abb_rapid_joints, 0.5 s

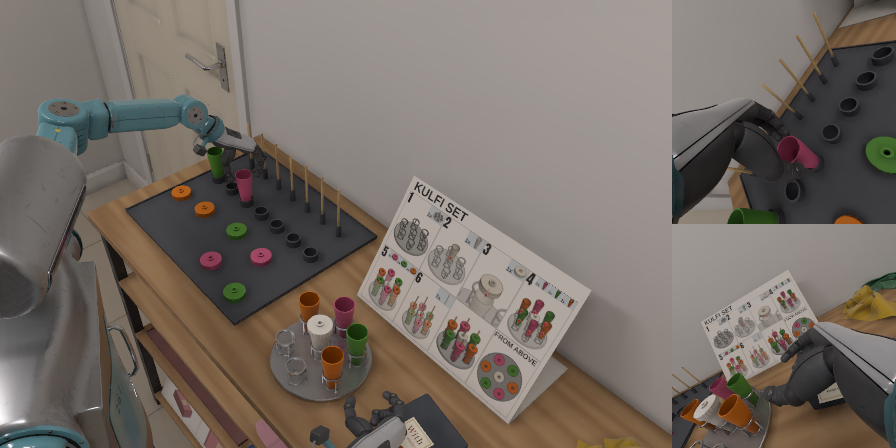R joints 60 55 -80 109 -3 -11 147, 517 -87 143, 10 93 -34, 99 -11 0, 29, tips 15 16 124, 15 77 125, 6 43 74. L joints 73 89 -82 74 106 -39 -19, 446 636 103, 0 0 -100, -100 -7 0, 49, tips 15 -16 124, 21 -79 125, 4 -80 125. Torso joints 338. Base. Camera 275 -646 1083, 23 71 -67, 95 -30 1
T_ROB_R: MoveAbsJ [59.8,54.8,-80.2,109.5,-3.1,-11.2,147.3], vmax, fine, tool0;
T_ROB_R: g_MoveTo 29.2;
T_ROB_R: Set_thumb [15.2,16.0,124.4];
T_ROB_R: Set_index [15.0,77.0,125.0];
T_ROB_R: Set_middle [6.5,43.4,73.7];
T_ROB_L: MoveAbsJ [72.8,89.1,-82.4,73.5,106.1,-39.1,-19.0], vmax, fine, tool0;
T_ROB_L: g_MoveTo 48.7;
T_ROB_L: Set_thumb [15.1,-15.6,124.5];
T_ROB_L: Set_index [21.2,-79.0,125.4];
T_ROB_L: Set_middle [3.9,-79.5,125.5];
Set_torso [338.0];
Set_base [0.0,0.0,0.0];

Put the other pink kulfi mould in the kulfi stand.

T_ROB_R: MoveAbsJ [59.7,54.8,-80.2,109.5,-3.1,-11.2,147.3], vmax, fine, tool0;
T_ROB_R: g_MoveTo 29.1;
T_ROB_R: Set_thumb [15.8,16.6,124.4];
T_ROB_R: Set_index [14.5,77.4,125.0];
T_ROB_R: Set_middle [6.5,43.7,73.5];
T_ROB_L: MoveAbsJ [72.2,88.8,-82.8,73.2,106.6,-38.2,-19.4], vmax, fine, tool0;
T_ROB_L: g_MoveTo 40.4;
T_ROB_L: Set_thumb [15.0,-20.0,124.4];
T_ROB_L: Set_index [21.2,-73.3,125.4];
T_ROB_L: Set_middle [3.9,-74.1,125.5];
